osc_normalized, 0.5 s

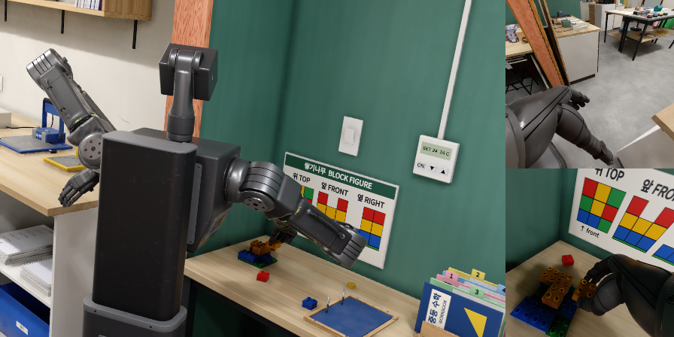R 566 -154 81, 15 35 -92, 92 -38 1, 26, tips 13 20 104, 19 58 105, 4 58 105, -9 35 47, -18 34 43. L 289 415 196, 42 40 -82, 85 -48 21, 81, tips 13 10 103, 18 -89 104, 3 -89 105, -11 -90 102, -24 -88 86. Base. Camera -1241 -542 790, 93 26 -25, 29 -95 12

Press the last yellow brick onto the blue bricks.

[-0.005, 0.023, -0.049, 0.000, -0.005, 0.014, 0.73, 0.000, 0.000, 0.000, 0.000, 0.000, 0.000, 0.000, 0.000, 0.000, 0.000, 0.000, 0.000, 0.000, 0.000, 0.000, 0.000, 0.000, 0.000, 0.000, 0.000, 0.000, -1.00, 0.000, 0.000, 0.000, 0.000, 0.000, 0.000, 0.000, 0.000, 0.000, 0.000, 0.000, 0.000, 0.000, 0.000, 0.000, 0.000, 0.000, 0.000]
